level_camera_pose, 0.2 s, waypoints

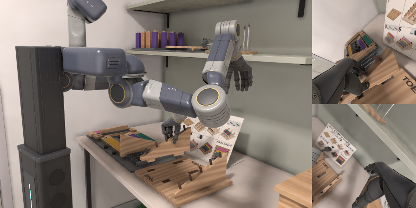R 297 151 980, 0 100 0, 66 0 75, 96, tips 15 -12 123, 21 106 124, 4 106 125, -13 107 122, -28 104 102. L 90 452 1233, 0 100 -1, 56 -1 -83, 14, tips 14 -31 124, 24 -60 125, 6 -60 125, -10 -43 56, -22 -42 51. Base. Camera 604, 0 21 98, 100 -2 0
R574538495500600500566500575096t500500500i500500500m500500500r500500500l500500500 L523613558500600499556499417014t500500500i500500500m500500500r500500500l500500500 B500500500

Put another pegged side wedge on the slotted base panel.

L523620558500600500556499417000t502479493i498509497m499510495
